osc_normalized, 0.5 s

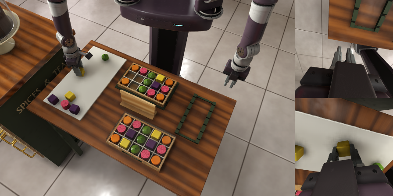R 332 -393 41, 0 0 -100, -98 -18 0, 36. L 291 353 113, 1 0 -100, -26 -97 0, 16. Base. Camera 952 122 939, -51 -12 -85, -24 97 0

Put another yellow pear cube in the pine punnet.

[0.006, 0.077, 0.212, 0.002, 0.005, -0.028, 0.30, 0.000, 0.000, 0.000, 0.000, 0.000, 0.000, 0.65, 0.000, 0.000, 0.000]
